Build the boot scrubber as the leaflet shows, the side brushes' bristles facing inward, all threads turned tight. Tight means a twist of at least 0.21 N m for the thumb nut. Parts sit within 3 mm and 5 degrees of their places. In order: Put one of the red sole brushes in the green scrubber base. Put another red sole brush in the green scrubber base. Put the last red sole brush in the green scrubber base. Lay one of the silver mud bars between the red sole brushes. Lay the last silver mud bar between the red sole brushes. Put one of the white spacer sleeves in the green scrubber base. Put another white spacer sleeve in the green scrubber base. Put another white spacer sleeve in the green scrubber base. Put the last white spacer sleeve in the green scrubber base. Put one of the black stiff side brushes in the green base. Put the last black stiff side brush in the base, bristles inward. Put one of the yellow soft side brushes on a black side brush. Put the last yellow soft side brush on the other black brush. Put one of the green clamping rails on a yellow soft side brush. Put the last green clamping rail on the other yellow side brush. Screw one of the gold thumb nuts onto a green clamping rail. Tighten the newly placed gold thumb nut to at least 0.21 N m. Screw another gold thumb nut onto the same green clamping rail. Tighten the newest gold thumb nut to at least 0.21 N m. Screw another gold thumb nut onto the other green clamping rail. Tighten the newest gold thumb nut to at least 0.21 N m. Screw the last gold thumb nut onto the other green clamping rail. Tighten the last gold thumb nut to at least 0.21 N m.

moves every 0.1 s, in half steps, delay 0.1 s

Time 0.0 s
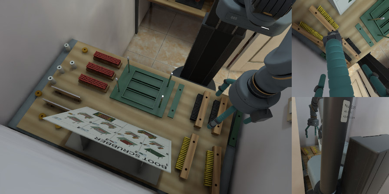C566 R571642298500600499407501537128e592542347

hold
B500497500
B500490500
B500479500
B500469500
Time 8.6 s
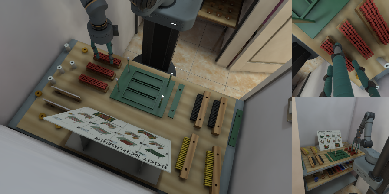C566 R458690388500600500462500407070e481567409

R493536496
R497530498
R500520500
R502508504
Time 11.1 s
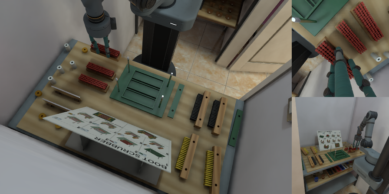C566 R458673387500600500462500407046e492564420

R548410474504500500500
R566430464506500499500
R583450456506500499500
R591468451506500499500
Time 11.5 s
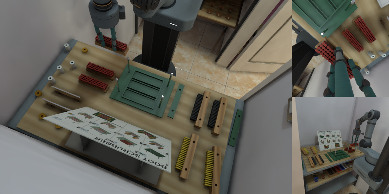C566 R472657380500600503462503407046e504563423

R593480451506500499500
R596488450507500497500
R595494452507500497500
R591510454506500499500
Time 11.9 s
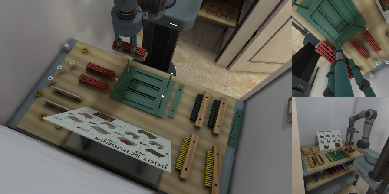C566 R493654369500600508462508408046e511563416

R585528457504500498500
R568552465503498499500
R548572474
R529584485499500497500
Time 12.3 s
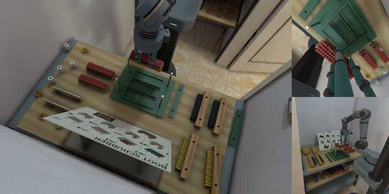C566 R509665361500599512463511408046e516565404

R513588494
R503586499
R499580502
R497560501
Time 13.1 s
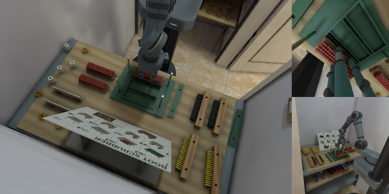C566 R511690361501599512462511408046e515570388

hold
R494500501
R493500500
R494502501
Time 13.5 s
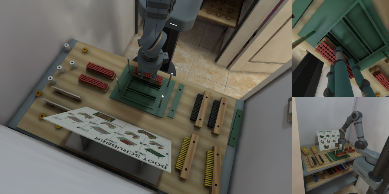C566 R510690361501599512462511408046e514570388

R499506502
R500508500
R501506498
R503504495
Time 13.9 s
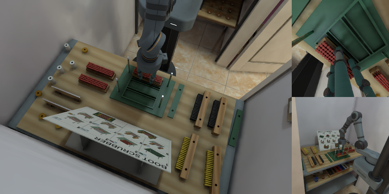C566 R510691360501599512462511408046e514571387

R504502493
R503502495497500501500
R502502497494500501500
R501504498490500501500
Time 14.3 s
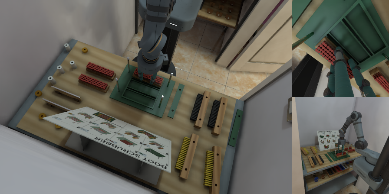C566 R510692360500600509463509408046e515571387

R502506501486500500500
R501508503486500500500
R501508503493500500500
R499506502497500501500
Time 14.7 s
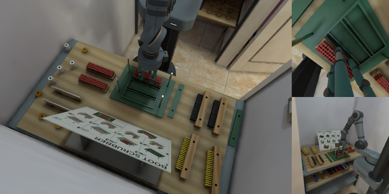C566 R510693361500600501463501407046e515569390

R499504502
hold
hold
R500502500501500498516
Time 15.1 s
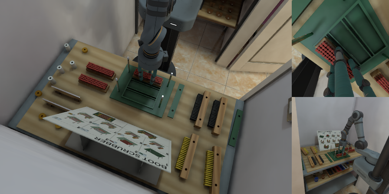C566 R510694361500600500463500407046e515569390

hold
R499500502500500500500
hold
hold
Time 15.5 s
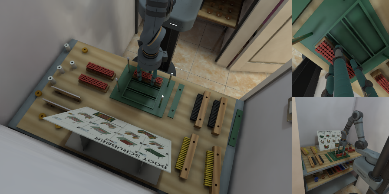C566 R510694361500600500463500407062e514569390

hold
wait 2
R500488500
R500472500
R498452499
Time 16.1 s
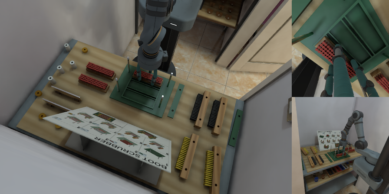C566 R510692361500600500463500407062e515568393

R496436500e513480554
R485420497
R473410494502500501508
R449418494
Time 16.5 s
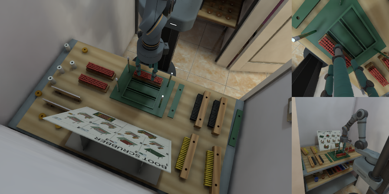C566 R508677361500600500463500407062e516564406

R427434491
R410458488
R400480488
R396496488
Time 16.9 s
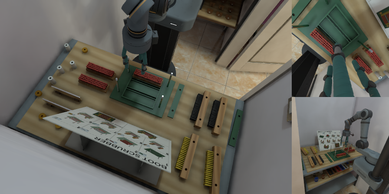C566 R492664359500600500463500407070e507564407

R396504488
R396506488
R396508488
R399516487
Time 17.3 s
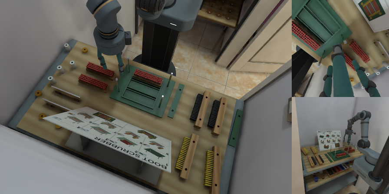C566 R466665356501600501463501407070e493568401

R403528488
R417548489
R432568492
R454578494
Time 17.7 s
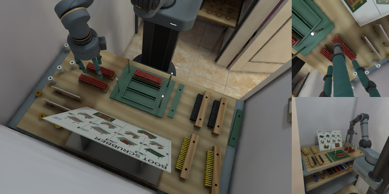C566 R447675353501600501463502407070e478575394

R474578495496500502500
R491558496
R498536499
R502516501
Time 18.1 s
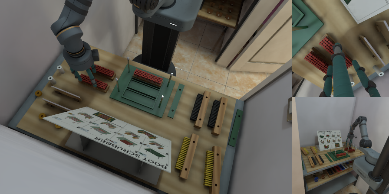C566 R443687353500600500463500407070e473580390

R503504499
hold
hold
hold
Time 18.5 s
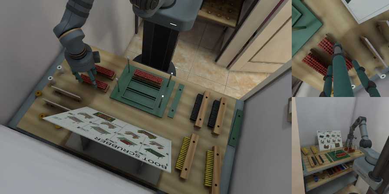C566 R443689353500600500463500407070e473580390

hold
R499508497
R500518496
R500530496
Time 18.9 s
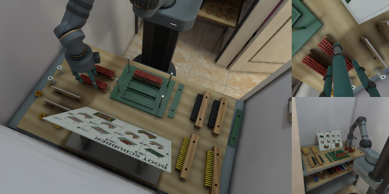C566 R443690352500600500463500407070e473581389

R502536497
R501530498
R500520500
R501508503500500500500
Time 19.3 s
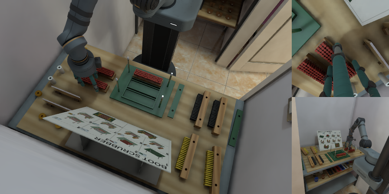C566 R443697352500600500463500407070e471584386

R501500506
hold
hold
R502500501500500500466
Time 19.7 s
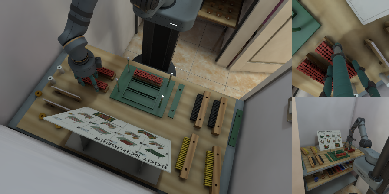C566 R443697353500600500463500407070e471584387

hold
hold
hold
hold
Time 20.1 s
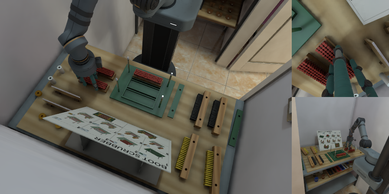C566 R444697353500600500463500407047e471584387

hold
hold
hold
hold
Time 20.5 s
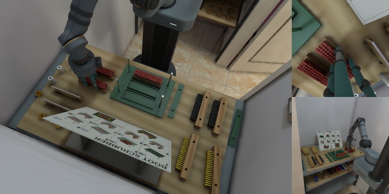C566 R444697353500600500463500407046e471584387

hold
R498488499
R498472499
R500446500
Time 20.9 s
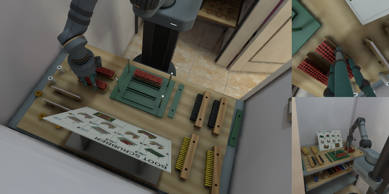C566 R443694352500600500463500407046e472582388

R502424501
R502406501
R506400499
R517402492
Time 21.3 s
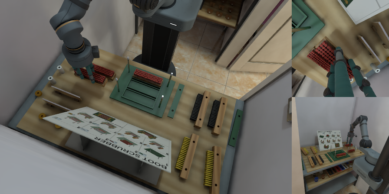C566 R444674353500600500463499407046e477575395

R532408487500500500500
R555424481
R577442473499500502500
R590466467
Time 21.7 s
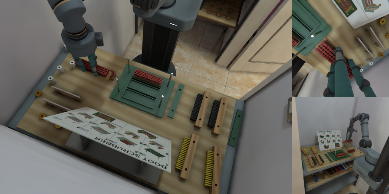C566 R458656348499600498463498407046e487570398

R595484466499500502500
R596496464499500502500e562492488
R595500466497500501500
R598500466497500501500
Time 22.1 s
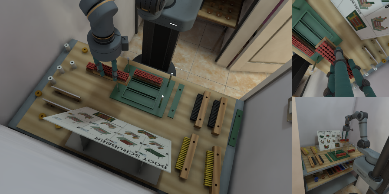C566 R477656341497600497463497407046e500568396

R596500469496500502500
R592508476494500506500
R583520485491500506500
R552546493492500505500
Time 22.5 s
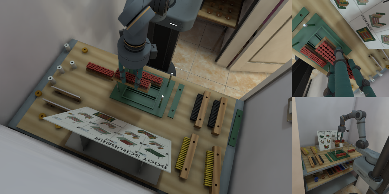C566 R499659335493599492463490408046e512567396

R517572499
R498586499
R496586500
R499580502
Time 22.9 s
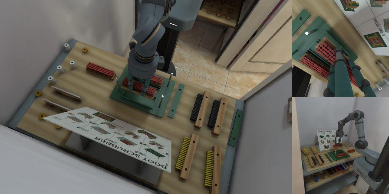C566 R499676335493599492463490408046e513570389

R501572503
R499556502
R498536499
R500514500
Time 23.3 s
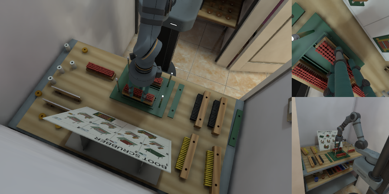C566 R499688335493599492463490408046e512574382

hold
hold
hold
R500502500
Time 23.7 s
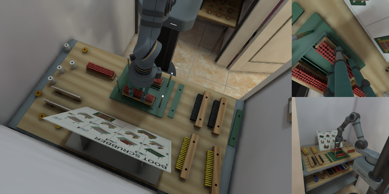C566 R500689335493599492463490408046e512574382

R503504499503500499500
R503504499
R501506498
R500506500
